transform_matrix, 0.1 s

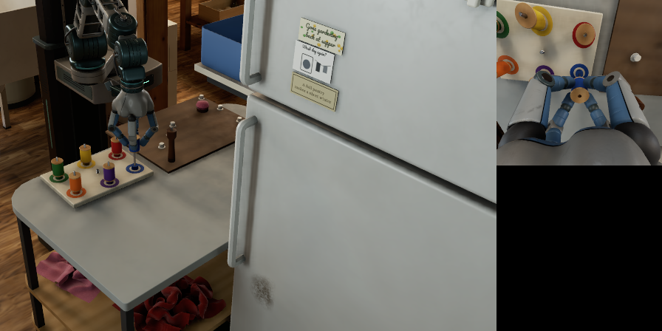R 583 -250 110, 0 0 -100, 63 77 0, 27, tips 0 -23 157, 23 0 158, 0 23 157, -21 0 158. Camera 1808 -1103 988, -57 62 -54, 70 71 7
matrix: -0.773 0.634 0.002 0.583 0.634 0.773 -0.004 -0.250 -0.004 -0.002 -1.000 0.110; gripper: 0.027; thumb: 0.000 -0.023 0.157; index: 0.023 0.000 0.158; middle: 0.000 0.023 0.157; ring: -0.021 0.000 0.158

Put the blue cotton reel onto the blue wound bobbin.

matrix: -0.773 0.634 0.002 0.583 0.634 0.773 -0.004 -0.250 -0.004 -0.002 -1.000 0.084; gripper: 0.012; thumb: 0.000 -0.018 0.154; index: 0.010 0.000 0.152; middle: 0.000 0.011 0.152; ring: -0.009 0.000 0.152
